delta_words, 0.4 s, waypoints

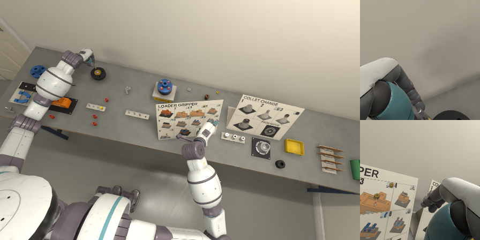R 254 923 291, 23 94 26, 63 -35 69, 119, tips 21 -14 152, 30 130 154, 6 130 155. L -514 1054 812, -2 99 14, 0 14 -99, 0, tips 21 -45 153, 24 -70 155, 9 -56 79. Base. Camera 1169, 10 93 35, 99 -11 0

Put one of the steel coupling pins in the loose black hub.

R away 1 tipaway 0t500500500i500500500m500500500 L left 1 down 6 near 2 tipright 1 open 1t501494498i501507498m500500500 B500500500
